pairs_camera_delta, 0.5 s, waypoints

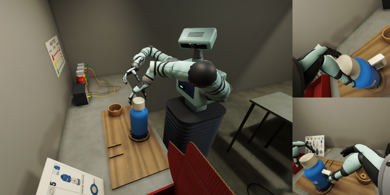R -96 -112 905, 29 89 -35, -94 19 -29, 73, tips 12 -4 105, 18 82 105, 4 82 105. L -45 15 759, -1 84 54, 89 -24 39, 81, tips 12 10 103, 18 -89 104, 3 -90 105. Base. Camera 707, 1 -84 -54

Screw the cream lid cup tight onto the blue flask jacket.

R: position x=+0 y=+0 z=-1 grip=+1 thumb thumb_x=+0 thumb_y=-1 thumb_z=+0 index index_x=+0 index_y=+1 index_z=+0 middle middle_x=+0 middle_y=+1 middle_z=+0 | L: position x=+1 y=-1 z=-1 rotation rx=-0.2 ry=+0.1 rz=+0.1 grip=-8 thumb thumb_x=+0 thumb_y=-9 thumb_z=+1 index index_x=+0 index_y=+5 index_z=+1 middle middle_x=+0 middle_y=+5 middle_z=+0 | base forward=+0 left=+0 turn_left=+0.1
